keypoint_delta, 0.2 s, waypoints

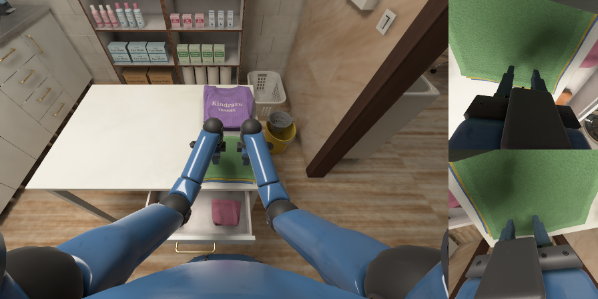R 101 750 473, 0 100 4, 3 -4 100, 39. L -40 750 477, 0 100 4, -1 4 -100, 38. Base. Head 0 55. Camera 1598, 0 82 57, 100 0 0

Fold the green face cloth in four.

R504505477499499498500500498 L498505480499498495499500495 B500500500
